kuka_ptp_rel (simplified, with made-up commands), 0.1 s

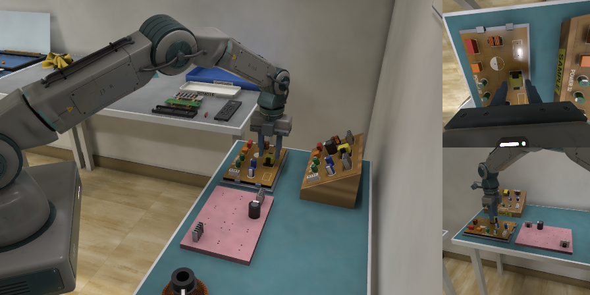R joints -13 64 13 58 -13 59 -28, 699 218 63, 0 0 -100, 81 -59 0, 38. Torso joints 489. Camera 307 -649 616, 24 84 -49, 96 -28 -2

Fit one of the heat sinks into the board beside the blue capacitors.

PTP_REL {A1 1.20, A2 -3.26, A3 -0.01, A4 6.29, A5 -0.01, A6 -3.00, A7 0.01}
GRIP(29.0)
